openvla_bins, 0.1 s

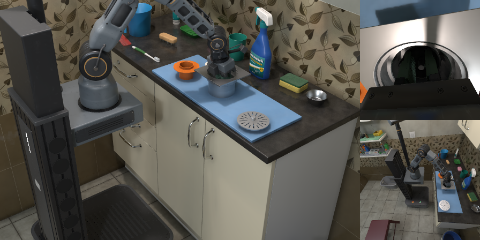R 166 -151 1825, 20 72 67, 61 44 -66, 20. Base. Camera 965, 0 -83 -56

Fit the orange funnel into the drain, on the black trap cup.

128 123 124 128 128 128 54 128 128 128
